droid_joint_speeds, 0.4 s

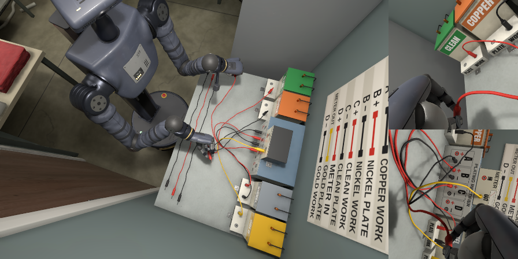R joints 16 12 -25 127 -11 -80 -39, 547 -171 135, 60 -56 -57, 68 73 0, 1, tips 16 36 124, 16 58 125, 7 45 63, -10 43 56, -22 42 51. L joints 19 -1 -15 127 -42 -112 10, 472 257 130, -2 35 -94, -87 -47 -16, 0, tips 15 -38 124, 15 -60 126, 7 -45 63, -10 -42 56, -22 -42 51. Torso joints 663. Base. Camera 573 -275 975, -17 20 -97, 88 48 -5

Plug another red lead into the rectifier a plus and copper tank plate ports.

[0.34, 0.02, -0.40, 0.03, 0.38, -0.11, 0.00, 1.00, -0.001, 0.001, 0.001, 0.000, 0.000, 0.000, 0.000, 0.000, 0.000, 0.000, 0.000, 0.000, 0.000, 0.000, 0.000, 0.28, -0.01, 0.17, -0.07, 0.32, -0.08, 0.43, 1.00, 0.000, 0.000, 0.000, 0.000, 0.000, 0.000, 0.000, 0.000, 0.000, 0.000, 0.000, 0.000, 0.000, 0.000, 0.000, 0.002, 0.000, 0.000, 0.000]
